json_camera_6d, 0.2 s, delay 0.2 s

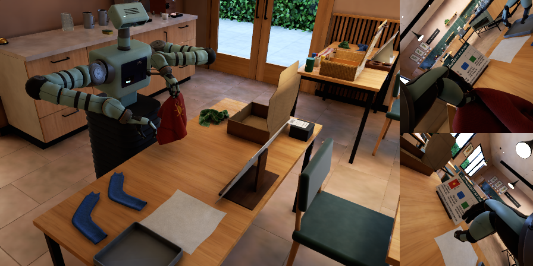R -218 12 1379, 31 84 45, 95 -23 -22, 29, tips 13 19 105, 18 60 106, 4 60 105. L -130 -185 1614, 12 92 37, -69 -19 70, 1, tips 13 -28 104, 18 -41 105, 3 -40 105. Base. Camera 968, 2 -87 -50
{"right": {"position": [-0.218, 0.012, 1.379], "rotation": [0.077, -0.499, 0.863, 0.948, -0.233, -0.219], "gripper": 0.029, "thumb": [0.013, 0.019, 0.105], "index": [0.018, 0.060, 0.106], "middle": [0.004, 0.060, 0.105]}, "left": {"position": [-0.130, -0.185, 1.614], "rotation": [-0.717, 0.337, -0.610, -0.686, -0.190, 0.702], "gripper": 0.001, "thumb": [0.013, -0.028, 0.104], "index": [0.018, -0.041, 0.105], "middle": [0.003, -0.040, 0.105]}, "base": [0.000, 0.000, 0.000]}

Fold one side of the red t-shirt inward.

{"right": {"position": [-0.218, 0.012, 1.379], "rotation": [0.077, -0.499, 0.863, 0.948, -0.233, -0.219], "gripper": 0.029, "thumb": [0.013, 0.019, 0.105], "index": [0.018, 0.060, 0.105], "middle": [0.004, 0.061, 0.105]}, "left": {"position": [-0.171, -0.155, 1.644], "rotation": [-0.632, 0.380, -0.675, -0.772, -0.233, 0.592], "gripper": 0.000, "thumb": [0.018, -0.062, 0.086], "index": [0.014, -0.016, 0.090], "middle": [0.004, -0.028, 0.098]}, "base": [0.000, 0.000, 0.000]}
